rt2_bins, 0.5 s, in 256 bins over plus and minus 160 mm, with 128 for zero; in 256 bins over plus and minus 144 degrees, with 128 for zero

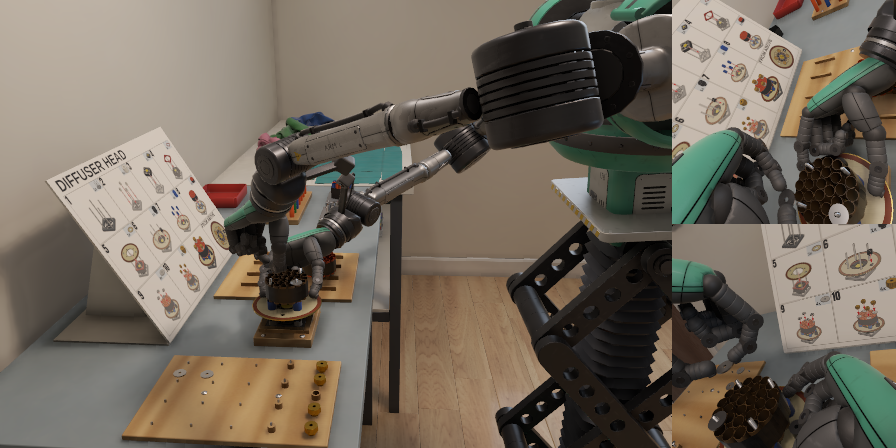R 528 96 879, 1 86 -51, 100 -1 1, 44, tips 17 7 125, 16 88 126, 6 44 72, -10 41 64, -21 39 58. L 550 139 935, 0 0 -100, -64 77 0, 5, tips 18 -32 106, 19 -60 108, 6 -44 68, -10 -42 59, -22 -40 54. Base. Camera 372 929 1296, 9 -94 -34, -100 -8 -2

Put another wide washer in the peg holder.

0 128 128 128 128 128 128 138 128 128 128 128 128 128 128 128 128 128 128 128 128 128 128 135 154 142 128 128 140 246 128 128 128 128 128 128 128 128 128 128 128 128 128 128 128 128 128 128
